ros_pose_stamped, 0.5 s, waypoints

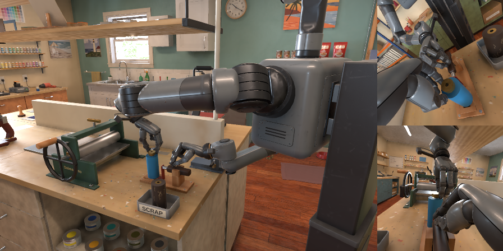R 455 156 104, 39 63 -67, 86 1 50, 0, tips 15 41 123, 24 49 124, 6 50 122, -13 42 58. L 563 190 140, 1 -2 -100, 78 62 0, 14, tips 17 -35 123, 26 -73 127, 6 -58 124, -13 -40 64. Base. Camera -235 691 529, 71 -64 -29, -67 -74 -1
right_pose: {position: {x: 0.4552, y: 0.1559, z: 0.1037}, orientation: {x: -0.581, y: -0.707, z: -0.400, w: 0.054}}
right_gripper: {position: 0.0000}
right_thumb: {thumb_x: 0.0154, thumb_y: 0.0412, thumb_z: 0.1229}
right_index: {index_x: 0.0236, index_y: 0.0489, index_z: 0.1243}
right_middle: {middle_x: 0.0056, middle_y: 0.0495, middle_z: 0.1225}
right_ring: {ring_x: -0.0135, ring_y: 0.0424, ring_z: 0.0577}
left_pose: {position: {x: 0.5633, y: 0.1899, z: 0.1401}, orientation: {x: 0.433, y: 0.901, z: -0.006, w: 0.009}}
left_gripper: {position: 0.0142}
left_thumb: {thumb_x: 0.0168, thumb_y: -0.0348, thumb_z: 0.1229}
left_index: {index_x: 0.0258, index_y: -0.0729, index_z: 0.1268}
left_middle: {middle_x: 0.0056, middle_y: -0.0581, middle_z: 0.1243}
left_ring: {ring_x: -0.0132, ring_y: -0.0405, ring_z: 0.0636}
base: {forward: 0.0000, left: 0.0000, turn_left: 0.000}

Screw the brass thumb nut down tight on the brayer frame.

right_pose: {position: {x: 0.4580, y: 0.1561, z: 0.0917}, orientation: {x: -0.586, y: -0.708, z: -0.390, w: 0.055}}
right_thumb: {thumb_x: 0.0186, thumb_y: 0.0560, thumb_z: 0.1175}
right_index: {index_x: 0.0236, index_y: 0.0428, index_z: 0.1213}
right_middle: {middle_x: 0.0056, middle_y: 0.0431, middle_z: 0.1204}
right_ring: {ring_x: -0.0134, ring_y: 0.0425, ring_z: 0.0576}
left_pose: {position: {x: 0.5627, y: 0.2012, z: 0.1361}, orientation: {x: 0.501, y: 0.865, z: -0.002, w: -0.005}}
left_gripper: {position: 0.0058}
left_thumb: {thumb_x: 0.0169, thumb_y: -0.0311, thumb_z: 0.1239}
left_index: {index_x: 0.0241, index_y: -0.0513, index_z: 0.1203}
left_middle: {middle_x: 0.0056, middle_y: -0.0620, middle_z: 0.1247}
left_ring: {ring_x: -0.0132, ring_y: -0.0406, ring_z: 0.0666}
base: {forward: 0.0001, left: 0.0000, turn_left: 0.001}
